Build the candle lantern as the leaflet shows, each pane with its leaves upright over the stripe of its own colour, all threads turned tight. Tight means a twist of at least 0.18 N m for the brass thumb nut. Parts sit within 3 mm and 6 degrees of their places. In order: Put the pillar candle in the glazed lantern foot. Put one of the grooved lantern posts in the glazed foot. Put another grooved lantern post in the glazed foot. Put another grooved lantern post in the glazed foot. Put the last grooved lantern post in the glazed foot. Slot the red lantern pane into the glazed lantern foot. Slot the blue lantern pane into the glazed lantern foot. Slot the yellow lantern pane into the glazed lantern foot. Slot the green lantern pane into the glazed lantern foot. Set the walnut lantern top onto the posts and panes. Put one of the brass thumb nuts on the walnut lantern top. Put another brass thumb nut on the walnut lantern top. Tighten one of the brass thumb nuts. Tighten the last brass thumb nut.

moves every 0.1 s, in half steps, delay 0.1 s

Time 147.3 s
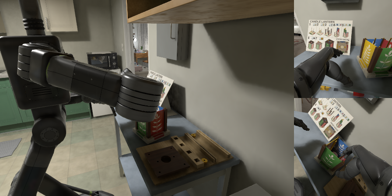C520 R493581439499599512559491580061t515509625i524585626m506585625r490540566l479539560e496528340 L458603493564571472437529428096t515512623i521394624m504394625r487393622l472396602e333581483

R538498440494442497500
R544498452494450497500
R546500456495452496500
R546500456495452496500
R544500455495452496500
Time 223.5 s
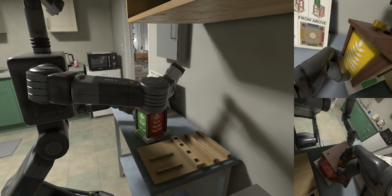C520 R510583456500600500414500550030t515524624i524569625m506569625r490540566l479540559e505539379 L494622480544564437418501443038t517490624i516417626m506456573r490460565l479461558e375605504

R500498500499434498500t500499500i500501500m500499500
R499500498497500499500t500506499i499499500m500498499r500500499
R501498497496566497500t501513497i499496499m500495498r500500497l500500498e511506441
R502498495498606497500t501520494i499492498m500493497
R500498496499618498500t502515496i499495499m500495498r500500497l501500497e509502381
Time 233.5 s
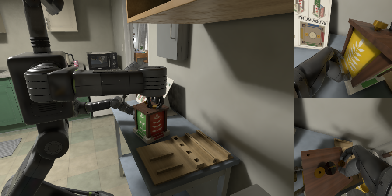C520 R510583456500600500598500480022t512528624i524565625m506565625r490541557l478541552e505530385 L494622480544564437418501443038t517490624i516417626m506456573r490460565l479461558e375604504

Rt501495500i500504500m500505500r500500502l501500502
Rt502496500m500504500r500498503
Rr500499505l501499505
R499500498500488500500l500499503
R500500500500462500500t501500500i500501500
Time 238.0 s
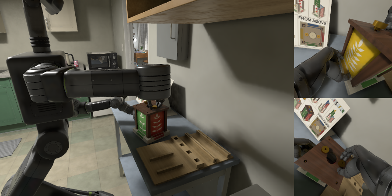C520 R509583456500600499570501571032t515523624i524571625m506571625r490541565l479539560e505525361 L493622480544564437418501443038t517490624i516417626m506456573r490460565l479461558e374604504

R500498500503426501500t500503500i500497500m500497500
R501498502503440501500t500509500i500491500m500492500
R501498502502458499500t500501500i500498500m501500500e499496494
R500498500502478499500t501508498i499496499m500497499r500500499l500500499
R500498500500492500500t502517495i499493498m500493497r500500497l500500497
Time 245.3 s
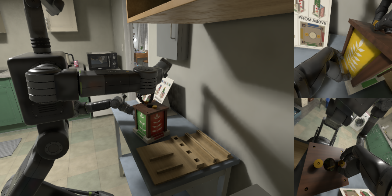C520 R498582472500600500401500489025t515526624i524568625m506566625r490541566l478539559e498535408 L494622480544564437418501443038t517490624i516417626m506456573r490460565l479461558e375605504

Rt500503500i500497500
Rt501500500i500501500
Rt501506499i500499500m500497499r500500499l501500499
Rt501507498r500500497l501500497
Ri500497500m500496499
Rm500495499r500500497
R499498498500502500500t500507498i499497499m500495498r500500497l500500498
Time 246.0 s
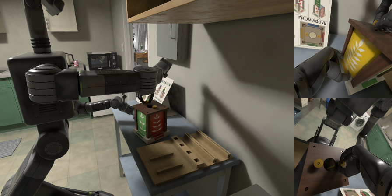C520 R498582473500600500401500489020t515529624i524565625m506563625r490541563l479539557e498535408 L494622480544564437418501443038t517490624i516417626m506456573r490460565l479461558e375605504

R499500498500532500500t501509498m499495498l500500498e513500470
R499500498500574500500r500500497l500501498
R501498497500604500500r500500497l501501498e535508394
R501498497503616501500t501510498i500497500l500501498
R499498498503618501500t501511497i500496499m500495498r500501498l500501498
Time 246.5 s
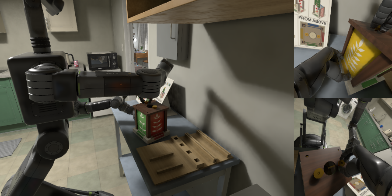C520 R498583473501600499402501522018t515530624i523564625m506562625r490540560l479540554e502536396 L494622480544564437418501443038t517490624i516417626m506456573r490460565l479461558e375605504

R499498498503616501500i500495499m500494498e514476398
R497498499503604501500t500510497i499496499m500495498r499501498l500501498e508452420
R497498499503590501500t501509498r499501499
R497498499501582502500i499497499
R498498501501578502500t501508498i500498499m500496498r500502499e498448485
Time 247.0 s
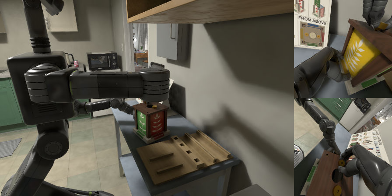C520 R498582472501600500470500595018t514530624i523564625m506562625r490542556l478542551e506529373 L494622480544564437418501443038t517490624i516417626m506456573r490460565l479461558e375605504

R498498501500576500500
R497498499499576498500t502508498m500496499
R498498501499578498500e496476525
R500498500500588500500t503508498
R501498502500598500500t503509498i499496500m500493498
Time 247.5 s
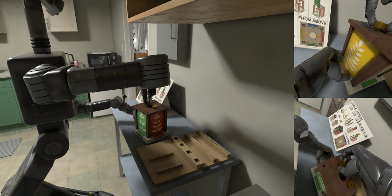C520 R498582472500600500537500593019t513530624i523564625m506563625r490543556l478542551e505519373 L494622480544564437418501443038t517490624i516417626m506456573r490460565l479461558e375605504

R499498503499608498500e493498582
R499498503499614498500
R501498502499618498500t502508498i500497499m500495498e478502608
R500498500497614499500t501506499i500498499m500497499
R500498500497588499500t501502500i500499500m500499500
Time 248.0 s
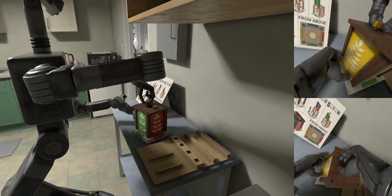C520 R498582472499600501597500525018t514529624i523563625m506562625r490543556l478542551e503519393 L493622480544564437418501443038t517490624i516417626m506456573r490460565l479461558e375605504

R500500500497552499500t501500500i500501500m500501500
R500500500497492499500t501499500i500502500m500501500e501494497
R500500500497436499500t501499500i500503500m500502500
R501498497500400500500t500498500i500503500m500502500e522482417
R501498497500386500500t500495499i500505500m500506499r500499501l500499501
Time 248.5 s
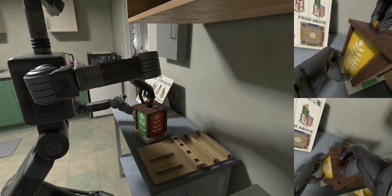C520 R498583473500600500600500497022t514528624i523565625m506564626r490543556l478542551e501520399 L493622480544564437418501443038t517490624i516417626m506456573r490460565l479461558e375606504

R501498497500382500500t500496500m500506499r500499502
R501500497500384500500t501497500r500498506l500499504e514502405
R501498497501396502500m500501500r500499504l501497505e503488427
R501498497501410502500r500499506l501499506
R502496499501420502500r500499505
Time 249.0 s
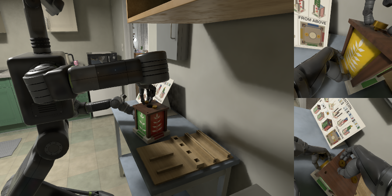C520 R498583472500600499551501586033t515523624i523570625m506571625r490541560l478540554e505518377 L493622480544564437418501443038t517490624i516417626m506456573r490460565l479461558e375605504

R504498500501424502500r500498503l500501503
R504498503503426501500r500500502l500500502
R503498501502426499500r500500501e504554500
R500498500502420499500e503586514
R500500500500414500500e498602533
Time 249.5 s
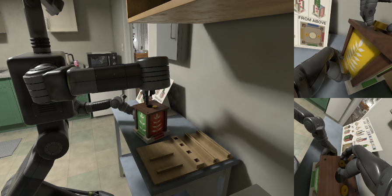C520 R498582473500600500486500599033t515523624i523570625m506571625r490540566l478539559e506523372 L493622480544564437418501443038t517490624i516417626m506456573r490460565l479461558e375605504

R502500499500406500500
R502502499498396501500
R500500500500386500500t500503500i500497500m500497500
R498500501500382500500t500504500i500496500m500495500
R498498501500388500500i500496500
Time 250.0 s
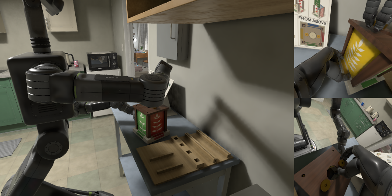C520 R498583472500600500416500554031t515524624i523570625m506570625r490540566l478539559e504539388 L494622480544564437418501443038t517490624i516417626m506456573r490460565l479461558e375605504

R500496500499412498500t500503500i500496500m500495500
R499498498499440498500t500503500i500496500
R501498497498470497500t500502500i500499500m500499500
Rt501508498i500497499m500497499r500500498l500500499
Rt501513496i499495498m500495497r500500497l501500497
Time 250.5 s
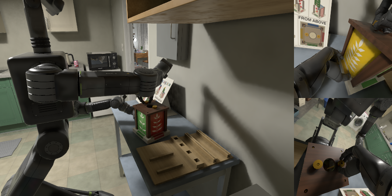C520 R498583473499600500401499490021t515527624i523564625m506563625r490540566l478539559e498537407 L494622480544564437418501443038t517490624i516417626m506456573r490460565l479461558e375605504

Rt501512497m500496498
Ri499494499m500496499r500500497l501501497
Rt501508498i500495499m500497499r500500497
Rm500497499l500500498
R500498496t501507498i500496499r500500497l500500498
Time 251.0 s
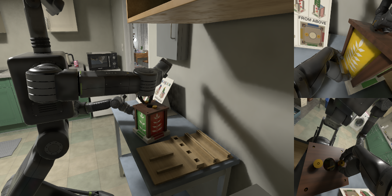C520 R498583473500600500401500490018t515530624i523564625m506562624r490540561l479540556e498537408 L494622480544564437418501443038t517490624i516417626m506456573r490460565l479461558e375605504

Rt500506499m500498500l500500498
Ri499497499r500501497l500501498
Rt501506499l500501498
R500498496t501505499m500499499
Rt501504499i500498499r499502499
R500498496500530500500t501505499r499502500e515500469
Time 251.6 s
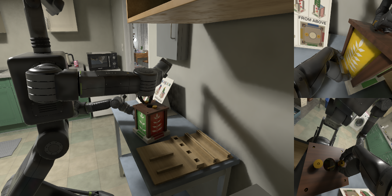C520 R498582473500600500401500490019t515529624i523564625m506562625r490541557l478541552e498537408 L494622480544564437418501443038t517490624i516417626m506456573r490460565l479461558e375605504

R501498497500574500500t501506499i500497500
R500498496500604500500t502508498i500497499m500498499
R500498496503618501500t502509498i499496499m500496499r500500499e530510382
R498498497503618501500t503508498i499495499r500501499
R498496497503618501500l500501499e515482395
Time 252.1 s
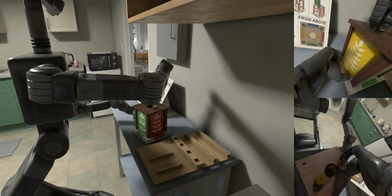C520 R498583472501600499413501550018t514530624i524564625m506563624r490542557l478541552e503539390 L494622480544564437418501443038t517490624i516417626m506456573r490460565l479461558e375605504

R498498497503606501500e509468417
R497498499503594501500t503507499
R497498499503584501500t503505499i499496499m500496499
R497498499503582501500i500497499m500497499r500499500l501499501e501450481
R496498497500580500500t504504499r500499501
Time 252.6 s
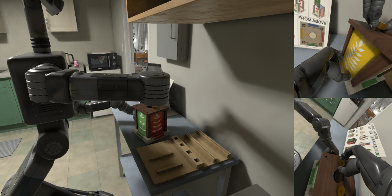C520 R498583472500600499478501597018t514530624i524563625m506563625r490543556l478542551e506532372 L494622480544564437418501443038t517490624i516417626m506456573r490460565l479461558e375605504

R496498497500580500500i500498499m500498499r500499502l501499502
R497498499500586500500t503503499i499497499r500499502
R497498499502596499500i499496499m500497499r500499502l500499502
R497498499502604499500t502504499i499495499m500496499r500500501e496494566
R498498501502614499500t502506499i499494499m499495499r500501500l501500500
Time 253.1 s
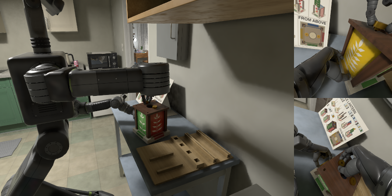C520 R498583472500600499556501583019t516530624i524565625m506563625r490541559l479541553e506526375 L494622480544564437418501443038t517490624i516417626m506456573r490460565l479461558e375605504

R498498501499618498500t502507498m499495498r500501498l500501498e486500602
R498498501499618498500
R498498501499604498500t501504499i500498499m500498499r500500499l500500499e475504594
R498498501499576498500t500501500i500500499m501500500r500500501l500499501e478488567
R499498498499528498500t500499500i500501500m501501500e489476529
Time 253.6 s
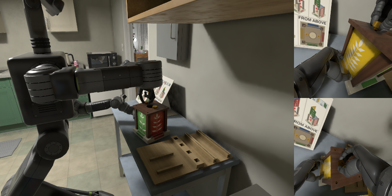C520 R498583472500600500600500500018t515529624i524564625m506562625r490542558l478541552e502527398 L493622480544564437418501443038t517490624i516417626m506456573r490460565l479461558e375605504

R499498498500468500500t501498500i500502500m500502500
R499498498500420500500t501498500i500503500m500502500
R501498497500394500500t501497500i500503500m500503500
R501498497500384500500t500496500i500504500m500507500r500499503l501500502
R499498498501380502500r500498503l501498503
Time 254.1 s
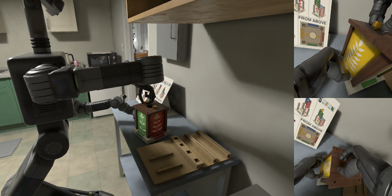C520 R498583472500600500598500521024t516527624i524567625m506565625r490542559l478540553e504523392 L493622480544564437418501443038t517490624i516417626m506456573r490460565l479461558e375605504

R500498500501388502500t499498500m500504500r500498504l501498503
R502498499503400501500r500498503l501499503e503500432
R502498499501412502500m500499500r500500502
R502498499501416502500r500500502
R500498500503418501500r500500502l500500501
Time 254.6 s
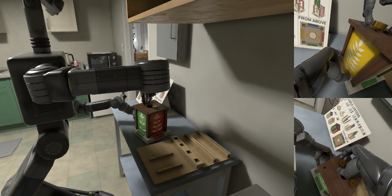C520 R498583472500600499531501595032t515523624i524570625m506571625r490540564l479538558e506523373 L493622480544564437418501443038t517490624i516417626m506456573r490460565l479461558e375605504

R501498502503422501500r500500502l500500501
R503498501500418500500e501554518
R501500502500412500500l500501501e497582536
R500500500501404502500e493580557
R501500497500394500500
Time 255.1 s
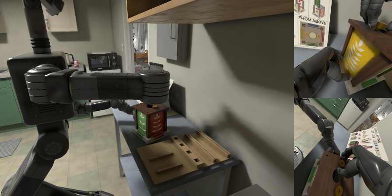C520 R498582472500600499460501592032t515523624i524570625m506570625r490540566l479539559e506534375 L493622480544564437418501443038t517490624i516417626m506456573r490460565l479461558e375605504

R499500498500384500500t500502500i500497500m500497500
R498500501500380500500t500504500i500496500m500496500
R498498501499388498500i500496500m500496500
R500496500499408498500t500503500i500496500m500496500e471476596
R502498499499446498500t500499500i499500500m500501500
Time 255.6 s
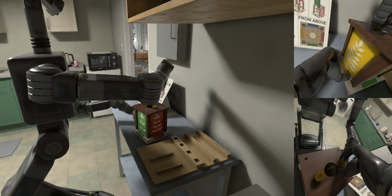C520 R498583472499600501402499519025t515526624i524566625m506566625r490540566l479539559e501540399 L494622480544564437418501443038t517490624i516417626m506456573r490460565l479461558e375605504

R501498497498514497500t500505499i499498499m500499499r500500499l500500499
R501500497498576497500t501513497i499494498m500495498r500500497l500500497
R502498495499610498500t502520495i499491498m500491497e532514393
R500498496500616500500t503518495r500500497l501501497
R498498497501616502500t504517495i499491498m500493498r500500497l501501498e518496389
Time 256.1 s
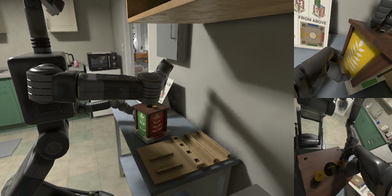C520 R498583473501600500408501539018t513530624i523563624m506562624r490540564l479539557e503540393 L494622480544564437418501443039t517490624i516417626m506456573r490460565l479461558e375605504

R498498497503612501500t504514496i499491498r500500497l501501498
R496498497502602499500t504512497i499493498m499495499r500500497l500500498
R496498497502592499500t504510497i499494498r500500497l500500498
R496498497503588501500t504508498i499495499m500497499l500500498
R496498497503586501500t504507498i500496499r500501498l500501498
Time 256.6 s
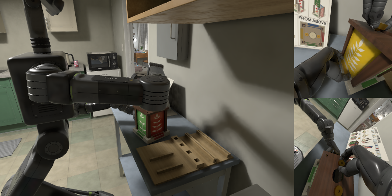C520 R499583472501600499468501595017t513530624i523563625m506562624r490540560l479540554e505536373 L494622480544564437418501443038t517490624i516417626m506456573r490460565l479461558e375605504

R497498499500588500500t503506499i500496499m500498499e501492502
R497498499500592500500t503504499i500497499
R496498500500600500500i499496499r499502499
R496498500502606499500t503504499m500498499r499502500
R497498502501614497500e493500586
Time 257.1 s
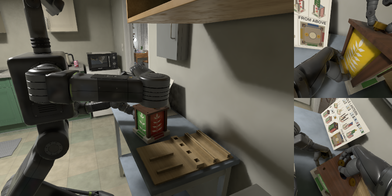C520 R498583472499600499552501586019t514530624i524564625m506563625r490541557l479541552e506534374 L494622480544564437418501443038t517490624i516417626m506456573r490460565l479461558e375605504

R498498501499618498500t503505499i499495499
R498498501499620498500t503506499r500500499e479492610
R498498501499610498500t502505499i500496499e475468603
R498498501498582497500t500501500i500499500m500499500r500500499e478456579
R500498500499550498500t500499500i500501500m500501500r500500501e483464548
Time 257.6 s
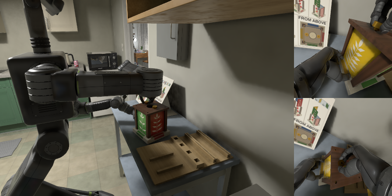C520 R498583472499600500599501512019t514529624i523563625m506563624r490542557l479541552e502533398 L494622480544564437418501443038t517490624i516417626m506456573r490460565l479461558e375605504

R500498500501524497500t500498500i500502500m500502500
Rt501498500i500503500m500502500
R501498497500502500500t501498500i500503500m500503500
R501498497t501497500i500504500m500504500
Rr500500502l500499502
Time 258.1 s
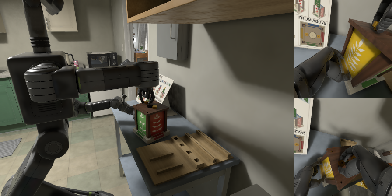C520 R498583472500600500598500480024t514527624i524567625m506566625r490542558l479541552e500528404 L493622480544564437418501443038t517490624i516417626m506456573r490460565l479461558e374604504

Rt500498500i500502500m500503500r500498503l500499504
R502498499500472500500i500501500r500498504l500499503e506480483
R502500499500434500500t500499500i500501500m500501501r500498504l501498503
R501498497500404500500l501498503e524474420
R500498496500390500500r500500502
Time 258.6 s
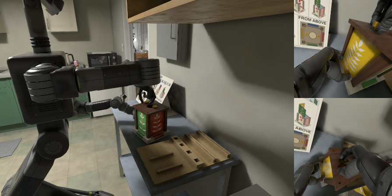C520 R498583473500600499600500500031t514524624i524570625m506570625r490540562l478539556e501525399 L493622480544564437418501443038t517490624i516417626m506456573r490460565l479461558e375605504

R500498496501382502500r500500502l500500502
R499498498501382502500r500500502e514500398
R499498498503390501500
R500498500503402501500l500501501e503496439
R502496499503412501500r500501501
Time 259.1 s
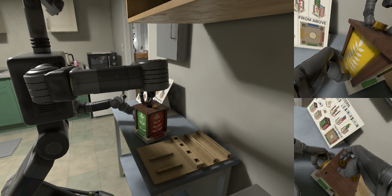C520 R498583472500600498555501583031t514524624i524570625m506570626r490540565l479538559e506524376 L493622480544564437418501443038t517490624i516417626m506456573r490460565l479461558e375605504

R503496501503418501500
R503498501503422501500
R501498502501424502500
R501498502501418502500e500560521
R500500500500410500500e496586539
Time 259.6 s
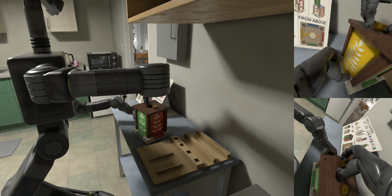C520 R498583472500600499486501599031t514524624i524570625m506570626r490540566l478539559e506526372 L493622480544564437418501443038t517490624i516417626m506456573r490460565l479461558e375605504

R499500498500402500500
R499500498500394500500
R500498500500386500500t501504500i500495500m500495500
R500500500500380500500
R500498500500390500500i500494500m500494500
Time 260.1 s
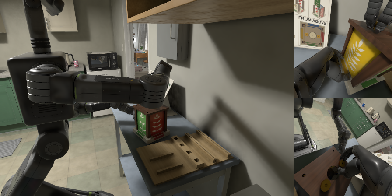C520 R498583472500600500421500561031t514524624i524570625m506570626r490540566l478539559e504539388 L494622480544564437418501443038t517490624i516417626m506456573r490460565l479461558e375605504

R500498500499414498500t500503501
R500498500499460498500t500502499m500499499
R499498498498528497500t500508498i499497499m500497498r500500498l500500498e510500476
R501498497498584497500t500504498i500499499m500499499r500500497l501500497
R502498495499612498500t500504499r500500497e531510387
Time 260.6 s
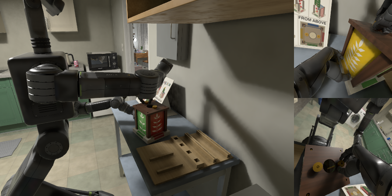C520 R498583473499600500400499500021t516527624i524564626m506563625r490541566l478539559e500538403 L494622480544564437418501443038t517490624i516417626m506456573r490460565l479461558e375605504

R500498496500616500500t502506498i500498499m500498499r500500497l501501498
R498498497502614499500t503510498i499496499m500496499r500500497l500500498
R499498498502610499500t503512497i499495499m500493498r500500497l500500498e511484409
R499498498503600501500t502514496i499494498m499492497r500500497l500500498
R499498498503590501500r500500497l500501498
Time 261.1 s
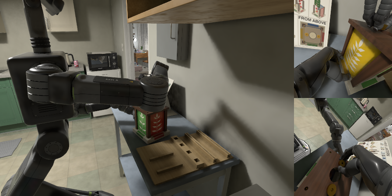C520 R498583472501600499449501586018t515530623i524563625m507564625r490540561l479540555e505539377 L494622480544564437418501443038t517490624i516417626m506456573r490460565l479461558e375605504

R499498498502588499500t502512497i499494498m499491497l500501498
R500498500502586499500i499494499r500501498l500501498e501484486
R500498500502588499500l500501498
R499498498500594500500t501511498m500492497r500501498
R499498498499600498500t501509498i499495499m500494498r499501499l500501499
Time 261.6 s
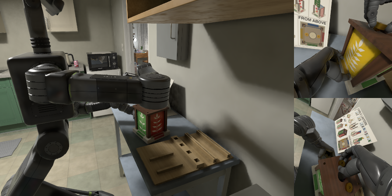C520 R498583472499600500524500597018t516530624i524562625m506563625r490541557l478541552e506534371 L493622480544564437418501443038t517490624i516417626m506456573r490460565l479461558e375605504

R499498498499608498500t501506499i499496499m500495498
R500498500499616498500t501504499i499497499r499502499e492502592
R500498500499618498500t500503499i500498499m500496498r500501500
R499498498499618498500t500502499l501499501e479488606
R499498498499604498500t500502500i500499500m500498500l500500501e476464596
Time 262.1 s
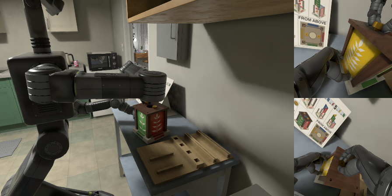C520 R498583472499600500593501537019t516529624i524563625m506563625r490543556l478542551e504535389 L494622480544564437418501443038t517490624i516417626m506456573r490460565l479461558e375605504

R499498498498576497500t500501500i499500500m500499500l500501500e478462572
R501498497498528497500t500499500i499501500m500501500l500501499
R500500496499466498500i500502500m500501500
R500500496500418500500t500498500i500502500m500502500
R500498496500394500500t500497500i500503500m500503500e524482408
